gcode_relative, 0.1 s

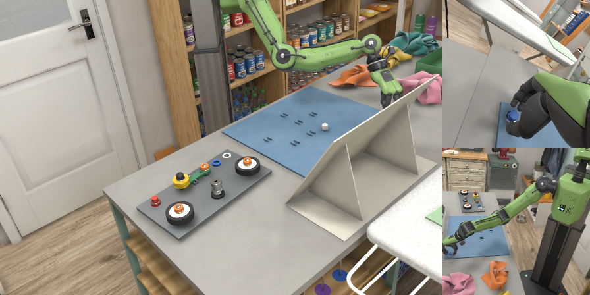R 540 -493 34, 0 0 -100, 40 -91 0, 29, tips 15 25 124, 24 68 125, 6 68 125, -10 40 66. Base. Camera 174 -1793 760, -14 83 -54, 99 9 -12

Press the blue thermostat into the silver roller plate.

G91 G1 X0.0 Y0.0 Z0.0 A0.0 B0.0 C0.0 S19.3
